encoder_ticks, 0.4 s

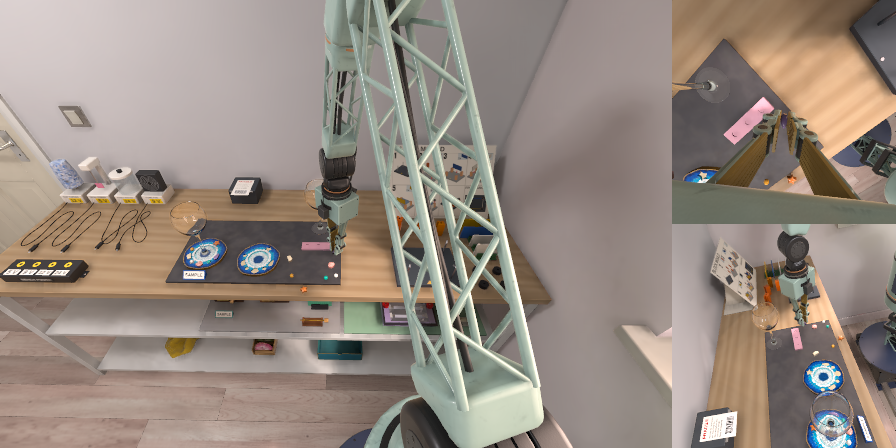R joints 13 41 122 0 16 -114, 658 -144 60, 1 0 -100, -98 -20 -1, 13. Torso joints 147. Base. Camera 54 171 784, 66 -34 -67, -46 -89 0
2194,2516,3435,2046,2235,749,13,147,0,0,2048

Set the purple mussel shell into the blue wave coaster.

2143,2505,3427,2033,2258,1186,12,147,0,0,2048
